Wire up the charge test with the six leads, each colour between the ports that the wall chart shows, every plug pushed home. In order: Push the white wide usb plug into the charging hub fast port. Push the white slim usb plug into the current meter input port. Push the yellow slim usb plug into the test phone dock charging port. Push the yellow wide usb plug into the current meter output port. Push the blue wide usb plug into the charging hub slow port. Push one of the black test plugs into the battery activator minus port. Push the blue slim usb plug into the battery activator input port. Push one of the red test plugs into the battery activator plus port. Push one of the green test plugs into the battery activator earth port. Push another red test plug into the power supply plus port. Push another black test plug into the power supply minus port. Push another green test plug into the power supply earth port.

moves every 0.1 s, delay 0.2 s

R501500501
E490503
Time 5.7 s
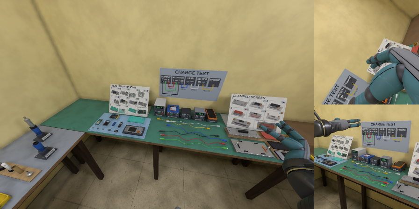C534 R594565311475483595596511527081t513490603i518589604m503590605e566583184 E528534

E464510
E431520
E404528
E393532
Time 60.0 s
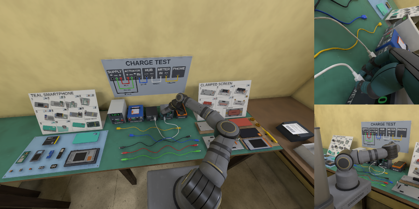C544 R512661378499600506401499489009t515529604i520551606m503550606e576606313 E494544

R501486493t500499500i499502500m500503500
R502480484t500497500i499503500m500504500e511491488
R502478478500502500500t499497500i500502500
R502482478499509500500i501501499m501502499
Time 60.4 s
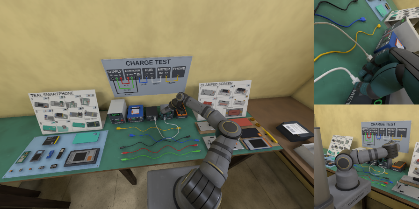C544 R513657375499600506401500489013t515528604i519554606m503553606e577604310 E494544

R502489482499516500500t499499500m502500499
R503494485499520501500t499499500
R505495486499521501500
R507496487499522501500
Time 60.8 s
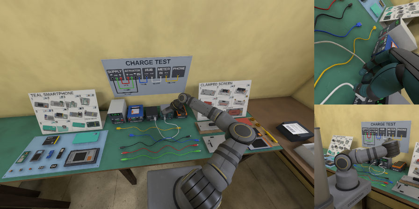C544 R513652368500600506400500506017t514525604i519554605m505554606e583597302 E494544

R509496489499522501500
R511497491499521501500
R513497493499521501500e503480477
R514498495499521500500e500479478
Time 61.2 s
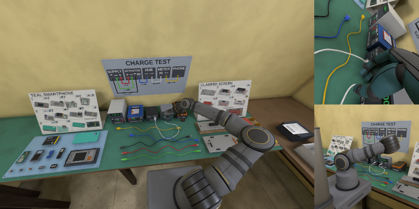C544 R517650363500600505406499534017t513525604i520555605m505554606e586589292 E494544

R514499496499522500500
R515499498499522500500
R515499498499522501500
R515500499499521501500
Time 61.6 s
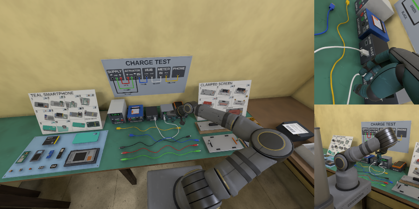C544 R522650362501600503419499559017t513525604i520555605m505554606e585580284 E494544

R515501500500521501500
R516501501500521500500
R515501500499521500500
R515502500499522500500
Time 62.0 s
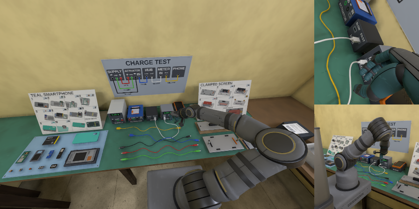C544 R528650361501600503438499579017t513525604i520555605m505554606e578569279 E494544

R515503501499522501500
R514504501499522501500
R514505501499521500500
R514507500499521500500
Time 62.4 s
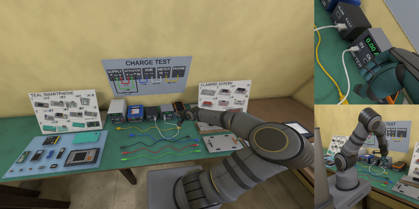C544 R533651361500600501463500593017t513525604i520555605m505554606e566559277 E494544

R513508501500521500500
R513509501500517500500
R512509502500512500500
R509507501
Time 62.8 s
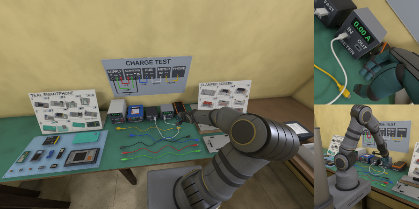C544 R538654361500600500489500599017t513525604i520555605m505554606e550553279 E494544

hold
hold
hold
hold
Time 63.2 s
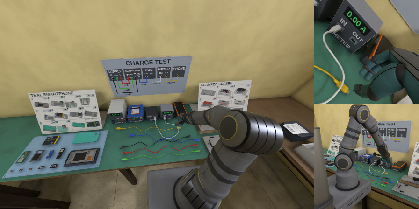C544 R540656361500600500494500600017t513525604i520555605m505554606e548553281 E494544

hold
R503508501t499497500i500503500m500503499
R506516500
R504524500500501500500m500502500
R502527500
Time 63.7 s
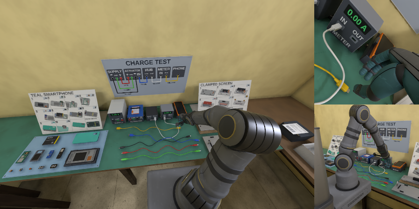C544 R541659362500600500494500600021t513523604i520556605m505556605e547554283 E494544

R498525501
R497521500
R493513500
R491507500
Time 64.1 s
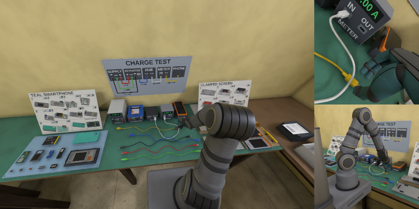C544 R541668361500600500495500600023t513522604i520557605m505557605e542556292 E494544

R493503500
R497503500
hold
hold
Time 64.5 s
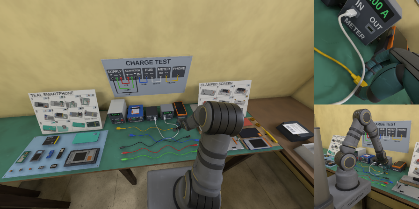C544 R538670361500600500495500600023t512522604i520557605m505557605e539557294 E494544

hold
Rt500504500i500496500m500495500
hold
hold
Rt500503500i500496500m500495500
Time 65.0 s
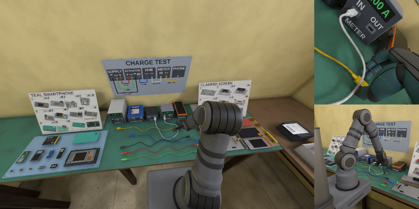C544 R538671361500600500495500600018t512524604i520555605m505553605e539557294 E494544

Rt500503500i500496500m500495500
Ri500496500m500495500
Rt500499500i500495500m500499500
Ri500495500m500501500
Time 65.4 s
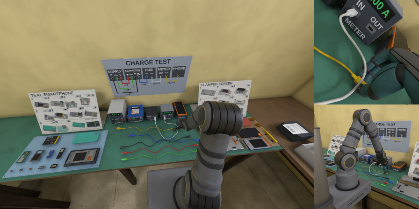C544 R538671361500600500495500600011t513526604i520551605m505549605e539557294 E494544

Ri500497500
Rt501510498i499497498m500495498
Rt502519494i498493497m499490496
Rt503526490i498489495m499487494
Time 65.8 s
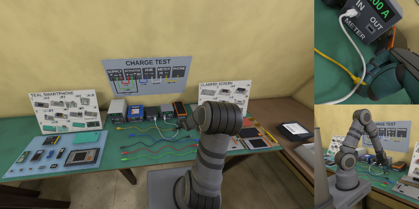C544 R538671361500600500495500600010t512526604i520548605m505549605e539557294 E494544

hold
Rt503524490
Rm500488494
Rt503524489i498488495
Rt503525489m499487494
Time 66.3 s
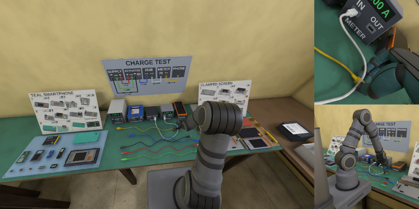C544 R538671361500600500495500600007t513528604i520548605m505547605e539557294 E494544

hold
hold
Rt504525489m497490495
Rt503525489
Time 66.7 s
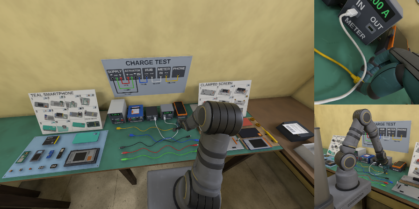C544 R538671361500600500495500600007t513528604i521547605m508547605e539557294 E494544

hold
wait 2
Rt502525489m497492496
hold
hold
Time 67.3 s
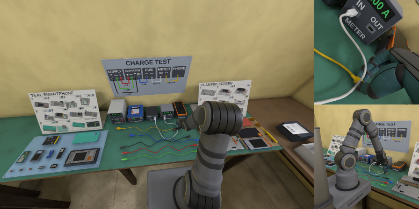C544 R538671361500600500495500600007t513528604i521547605m508548605e539557294 E494544

hold
R503494500500498500500
R504489500500496500500
R505488500500490500500
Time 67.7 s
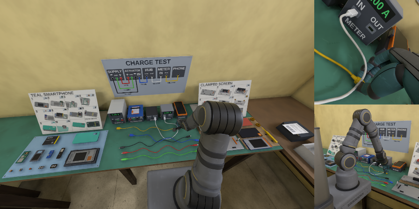C544 R538670361500600500494500600007t512529604i521547605m506549605e540557293 E494544

R504491499499484500500
R504493499499482500500e551507487
R506496501500483500500e565517485
R506494503501484500500e579532479
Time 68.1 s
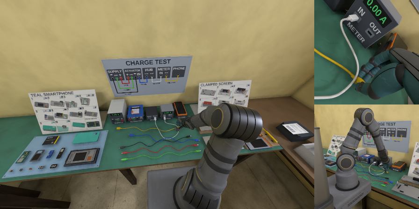C544 R540666361500600498477502597007t512529604i521547605m506549606e552557289 E494544

R506491504501482501500e585547473
R507488503501480501500e576556472
R507489503501479501500
R508492503500479501500
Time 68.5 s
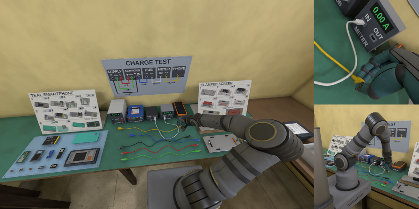C544 R542664361501600499456501590007t512529604i521547605m506549606e580572280 E494544

R507494503500478501500
R507495503500478501500
R508495503500478500500
R507496504500479500500
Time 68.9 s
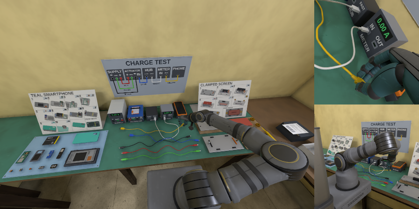C544 R545661363500600500433500574007t512529604i521547605m506549606e593590276 E494544

R507496505500479500500
R506497506500479500500
R506497507500478500500
R505498508500478500500
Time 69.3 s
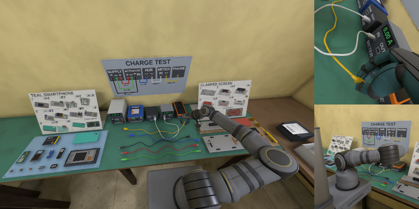C544 R548660364500600500415500553007t512529604i521547605m506549606e596600279 E494544

R504499509499479500500e495518523
R502500510499479500500
R501501510500479500500
R500501510500479500500
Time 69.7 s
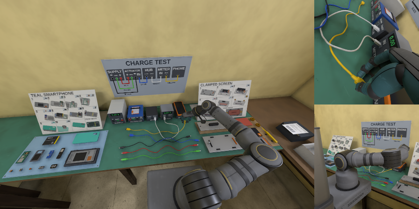C544 R549659367500600499404500527007t512529604i521547605m506549606e594607288 E494544

R500502510500479499500
R500502511500480499500
R499502513500482500500
R499502514500486500500
